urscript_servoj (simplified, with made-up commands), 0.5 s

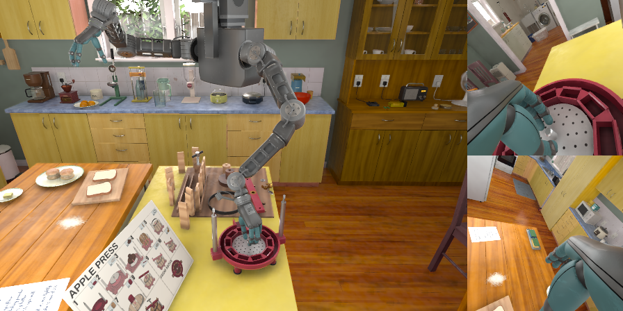R joints 92 43 -63 97 -115 94 -133, 602 -198 1525, 0 0 -100, 100 0 0, 96, tips 15 -12 123, 21 106 124, 4 106 125, -13 107 122. L joints 22 52 -59 73 14 -65 119, 458 532 930, 4 5 -100, -25 -96 -6, 23, tips 15 -28 124, 24 -66 125, 6 -66 125, -10 -41 65. Torso joints 738. Base. Camera 1124 1054 1692, -67 -60 -44, -67 74 0
right: servoj([1.6008, 0.7511, -1.0979, 1.6865, -2.0015, 1.6399, -2.3280])
right: rq_move(0)
right: set_thumb([0.015, -0.012, 0.123])
right: set_index([0.021, 0.106, 0.124])
right: set_middle([0.004, 0.106, 0.125])
right: set_ring([-0.013, 0.107, 0.122])
left: servoj([0.3877, 0.9123, -1.0290, 1.2665, 0.2399, -1.1346, 2.0736])
left: rq_move(194)
left: set_thumb([0.015, -0.028, 0.124])
left: set_index([0.024, -0.066, 0.125])
left: set_middle([0.006, -0.066, 0.125])
left: set_ring([-0.010, -0.041, 0.065])
set_torso([0.738])
set_base([0.000, 0.000, 0.0000])

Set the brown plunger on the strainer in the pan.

left: servoj([0.3374, 1.0635, -1.0583, 1.6029, 0.2534, -1.2750, 2.1516])
left: rq_move(119)
left: set_thumb([0.015, -0.010, 0.124])
left: set_index([0.024, -0.084, 0.125])
left: set_middle([0.006, -0.084, 0.125])
left: set_ring([-0.010, -0.040, 0.066])
set_base([0.000, 0.000, 0.0003])
